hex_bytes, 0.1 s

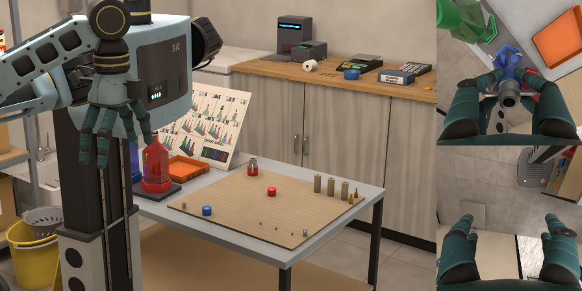R -177 354 1007, 0 100 0, 48 0 88, 112, tips 19 -66 131, 19 66 131, -19 66 131, -19 -66 131. L -323 622 1991, 0 100 0, 97 0 25, 14, tips 20 14 130, 19 -16 130, -19 -12 130, -19 12 130. Base. Camera 839, 0 33 94, 100 1 0

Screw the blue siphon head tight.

8008008008008008000008008008008008008008008008008008008007FA7FB8028047FFA93FFF8047E67ED80081A7D980081A7D38007E47D8800800800
